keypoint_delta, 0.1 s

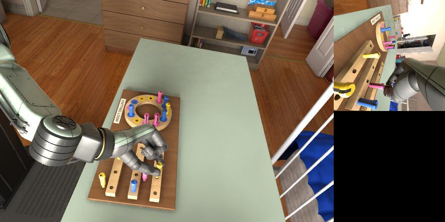R 40 506 311, 67 70 -23, 38 -6 92, 0, tips 19 44 148, 21 70 150, 8 53 82, -13 49 73. Camera 582, 9 70 71, 99 -13 0

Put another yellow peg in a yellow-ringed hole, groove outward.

R499483524494500488497500487t501509498i501492498m500500496r500501497
